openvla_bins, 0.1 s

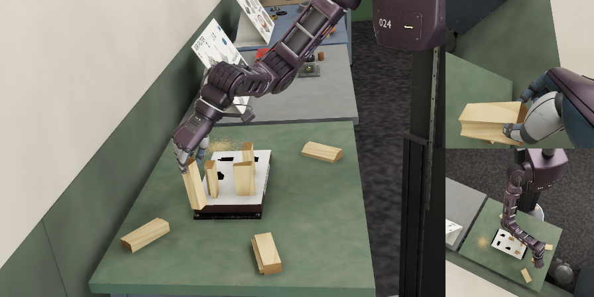R -70 38 1133, -12 77 63, -68 40 -62, 15, tips 12 19 104, 13 57 105, 6 37 54, -9 36 48, -19 35 43. Base. Camera 1565, -12 -89 -44

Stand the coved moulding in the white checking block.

133 113 136 128 125 125 2 128 128 128 128 128 128 128 128 128 128 128 128 128 128 128 128 128 128
